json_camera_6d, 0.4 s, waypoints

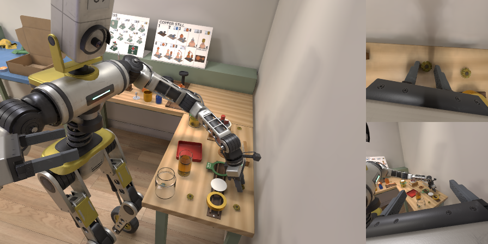R -245 44 463, 80 -22 56, 60 30 -74, 110. L 239 261 924, 29 87 40, -41 49 -77, 37. Base. Camera 735, 9 -82 -57
{"right": {"position": [-0.245, 0.044, 0.463], "rotation": [0.004, -0.930, -0.367, 0.602, 0.296, -0.742], "gripper": 0.110}, "left": {"position": [0.239, 0.261, 0.924], "rotation": [0.866, -0.061, -0.497, -0.408, 0.491, -0.770], "gripper": 0.037}, "base": [0.000, 0.000, 0.000]}

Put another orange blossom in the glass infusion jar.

{"right": {"position": [-0.245, 0.045, 0.463], "rotation": [0.004, -0.930, -0.367, 0.602, 0.295, -0.741], "gripper": 0.110}, "left": {"position": [0.239, 0.261, 0.925], "rotation": [0.867, -0.060, -0.494, -0.407, 0.486, -0.774], "gripper": 0.033}, "base": [0.000, 0.000, 0.000]}
